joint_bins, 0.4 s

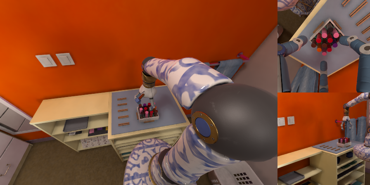R joints -3 -5 2 121 0 64 -10, 372 25 1069, 0 0 -100, 97 25 0, 74, tips 0 -46 147, 38 22 147, -38 22 147. Torso joints 527. Base. Camera 18 137 1551, 67 -12 -73, -18 -98 0

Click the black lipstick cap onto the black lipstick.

129 125 127 124 128 135 126 231 128 111 128 144 137 128 112 137 128 128 128 128 128
